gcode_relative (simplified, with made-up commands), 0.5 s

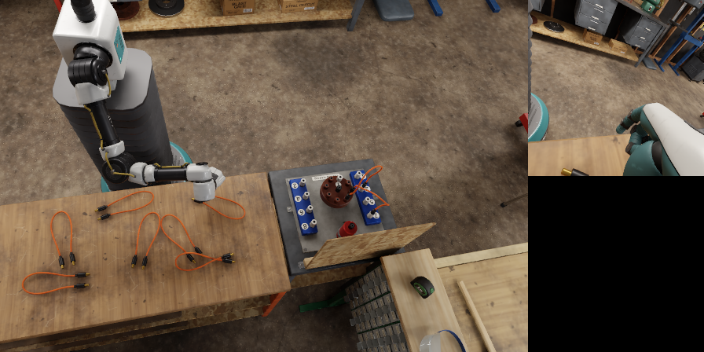R 411 -371 924, -13 9 -99, 38 92 3, 47, tips 15 4 123, 15 89 124, 7 44 74, -10 40 66, -21 39 59. Base. Camera 503 -1068 2387, 8 45 -89, 100 1 10

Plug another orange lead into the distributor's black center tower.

G91 G1 X-2.5 Y1.5 Z-3.0 A-0.5 B1.6 C-1.4 S46.4
